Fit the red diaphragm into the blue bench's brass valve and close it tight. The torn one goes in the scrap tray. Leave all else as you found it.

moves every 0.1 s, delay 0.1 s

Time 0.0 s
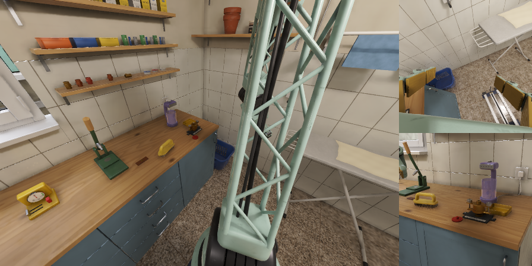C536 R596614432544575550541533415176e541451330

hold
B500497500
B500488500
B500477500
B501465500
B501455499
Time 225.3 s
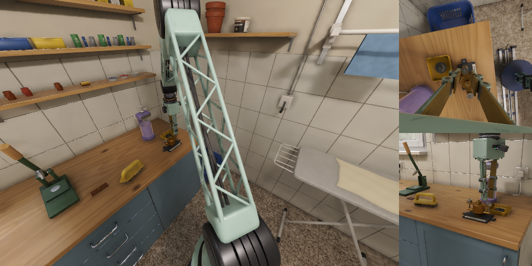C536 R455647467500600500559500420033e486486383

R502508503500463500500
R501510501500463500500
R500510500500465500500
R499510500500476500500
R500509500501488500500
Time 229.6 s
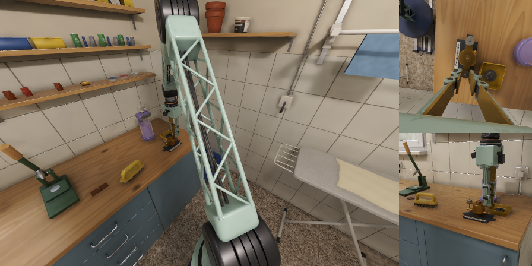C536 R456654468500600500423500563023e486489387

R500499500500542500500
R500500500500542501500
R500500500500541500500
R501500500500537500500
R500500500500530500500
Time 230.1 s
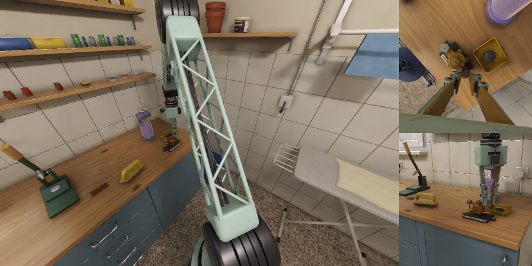C536 R456654469500600500496500600024e486489387

R500500500501518500500
hold
hold
hold
R500500500500501500515
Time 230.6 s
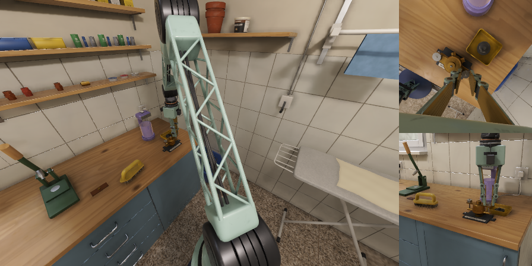C536 R456654468500600501524499597024e486489386

hold
hold
hold
hold
hold
R500495500500500500530
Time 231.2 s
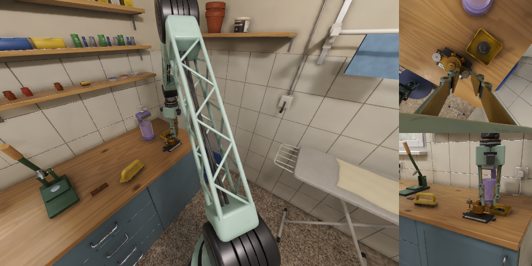C536 R456654468500600501525499597039e486489386

R500488500
R500477500
R499465500
R500461500
R500465500499500500500
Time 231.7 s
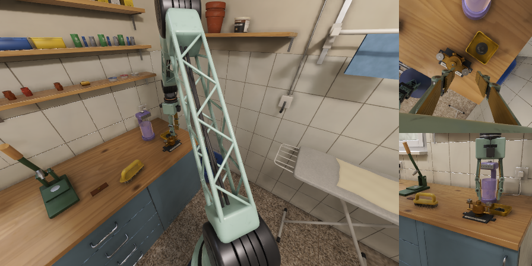C536 R456644468500600501525499597069e488485382

R500474500
R500482500
R500490501
hold
hold
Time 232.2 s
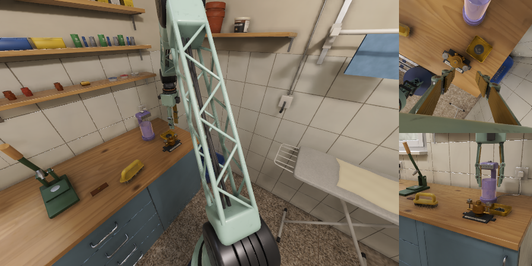C536 R456631469500600501525499597069e490480377

hold
R500500499
hold
hold
hold
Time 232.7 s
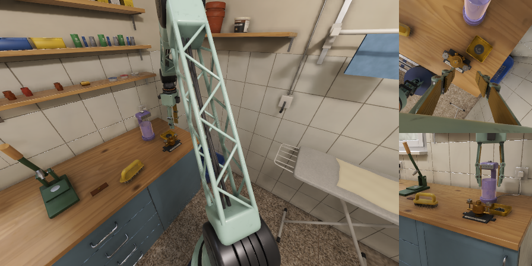C536 R456631468500600500525500597069e490480377

hold
hold
hold
hold
hold
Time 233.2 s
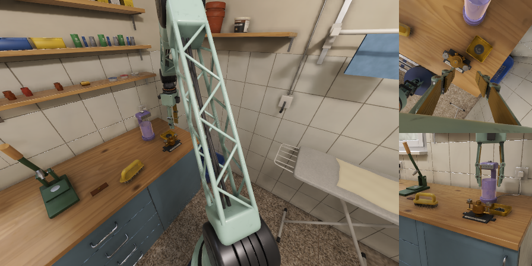C536 R456631468500600500525500597069e490480377

done
